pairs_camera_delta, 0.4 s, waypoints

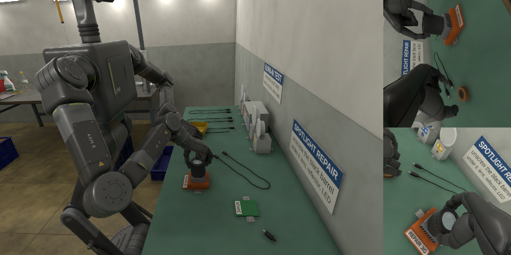R 24 143 864, 5 90 43, 97 -15 20, 51, tips 13 13 124, 24 78 125, 7 80 125, -10 42 56, -22 42 51. L 32 86 1071, 62 58 54, -40 -36 84, 34, tips 15 -13 124, 15 -80 126, 7 -44 75, -10 -40 66, -21 -39 59. Base. Camera 587, -6 -90 -42

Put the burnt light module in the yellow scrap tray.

R: position x=+2 y=+2 z=-1 rotation rx=+0.1 ry=+10.7 rz=+4.5 grip=-15 thumb thumb_x=+5 thumb_y=+33 thumb_z=-7 index index_x=-2 index_y=-15 index_z=-2 middle middle_x=-1 middle_y=-16 middle_z=-4 ring ring_x=+0 ring_y=+0 ring_z=+0 little little_x=+1 little_y=-1 little_z=+1 | L: position x=+0 y=+0 z=+0 rotation rx=+0.0 ry=+0.0 rz=+0.1 grip=+1 thumb thumb_x=+0 thumb_y=+0 thumb_z=+0 index index_x=+0 index_y=+0 index_z=+0 middle middle_x=+0 middle_y=+1 middle_z=+0 ring ring_x=+0 ring_y=+0 ring_z=+0 little little_x=+0 little_y=+0 little_z=-1 | base forward=+0 left=+0 turn_left=+0.0
